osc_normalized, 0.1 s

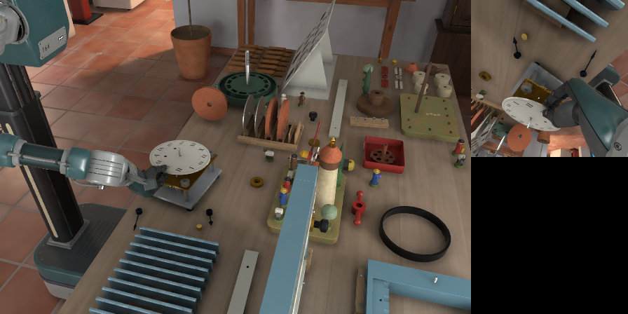R 539 -235 919, 20 97 -16, -8 -15 -99, 0, tips 15 42 124, 24 53 126, 6 53 124, -10 43 56, -22 42 51. Base. Camera 952 -994 1622, -21 76 -62, 97 25 -2

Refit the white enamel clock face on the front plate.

[0.001, 0.005, -0.013, -0.109, 0.022, 0.000, 1.00, 0.005, 0.003, 0.006, -0.002, -0.006, 0.003, 0.000, 0.000, 0.000, 0.000, 0.000, 0.000, 0.000, 0.000, 0.000, 0.000, 0.000, 0.000]
